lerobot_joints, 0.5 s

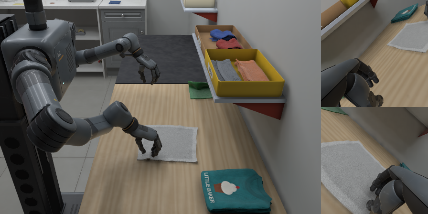R joints 51 75 -96 135 5 -60 99, 444 -151 39, 3 0 -100, 100 9 3, 21, tips 17 28 123, 25 66 125, 6 66 125, -14 64 121. L joints -17 43 7 139 48 -75 3, 437 302 125, 2 -2 -100, -92 39 -3, 29, tips 17 -24 123, 26 -69 125, 6 -69 124, -15 -70 121. Torso joints 681. Base. Camera 477 -1061 782, 1 86 -51, 100 -1 0
{"right_j1.pos": 51.0, "right_j2.pos": 75.4, "right_j3.pos": -95.5, "right_j4.pos": 134.9, "right_j5.pos": 5.4, "right_j6.pos": -60.0, "right_j7.pos": 98.5, "right_grip.pos": 22, "right_thumb_x.pos": 16.7, "right_thumb_y.pos": 28.4, "right_thumb_z.pos": 123.4, "right_index_x.pos": 25.2, "right_index_y.pos": 65.9, "right_index_z.pos": 124.6, "right_middle_x.pos": 5.6, "right_middle_y.pos": 65.9, "right_middle_z.pos": 124.8, "right_ring_x.pos": -14.1, "right_ring_y.pos": 64.0, "right_ring_z.pos": 121.2, "left_j1.pos": -16.9, "left_j2.pos": 42.9, "left_j3.pos": 6.9, "left_j4.pos": 139.1, "left_j5.pos": 47.6, "left_j6.pos": -74.8, "left_j7.pos": 2.6, "left_grip.pos": 30, "left_thumb_x.pos": 16.7, "left_thumb_y.pos": -23.9, "left_thumb_z.pos": 123.3, "left_index_x.pos": 25.5, "left_index_y.pos": -69.1, "left_index_z.pos": 124.9, "left_middle_x.pos": 5.6, "left_middle_y.pos": -69.1, "left_middle_z.pos": 124.4, "left_ring_x.pos": -14.6, "left_ring_y.pos": -69.7, "left_ring_z.pos": 121.0, "t1.pos": 680.9, "forward.pos": 0.0, "left.pos": 0.0, "turn_left.pos": 0.0}

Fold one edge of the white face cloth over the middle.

{"right_j1.pos": 51.1, "right_j2.pos": 75.7, "right_j3.pos": -95.4, "right_j4.pos": 135.5, "right_j5.pos": 5.6, "right_j6.pos": -60.3, "right_j7.pos": 98.4, "right_grip.pos": 31, "right_thumb_x.pos": 17.1, "right_thumb_y.pos": 23.7, "right_thumb_z.pos": 123.7, "right_index_x.pos": 26.0, "right_index_y.pos": 69.7, "right_index_z.pos": 124.8, "right_middle_x.pos": 5.6, "right_middle_y.pos": 69.7, "right_middle_z.pos": 125.1, "right_ring_x.pos": -14.7, "right_ring_y.pos": 70.1, "right_ring_z.pos": 121.2, "left_j1.pos": -16.6, "left_j2.pos": 42.2, "left_j3.pos": 2.6, "left_j4.pos": 140.3, "left_j5.pos": 42.8, "left_j6.pos": -74.3, "left_j7.pos": 5.8, "left_grip.pos": 30, "left_thumb_x.pos": 16.8, "left_thumb_y.pos": -24.0, "left_thumb_z.pos": 123.4, "left_index_x.pos": 25.3, "left_index_y.pos": -69.1, "left_index_z.pos": 124.8, "left_middle_x.pos": 5.6, "left_middle_y.pos": -68.4, "left_middle_z.pos": 124.4, "left_ring_x.pos": -14.4, "left_ring_y.pos": -69.8, "left_ring_z.pos": 121.0, "t1.pos": 680.9, "forward.pos": 0.0, "left.pos": 0.0, "turn_left.pos": 0.0}
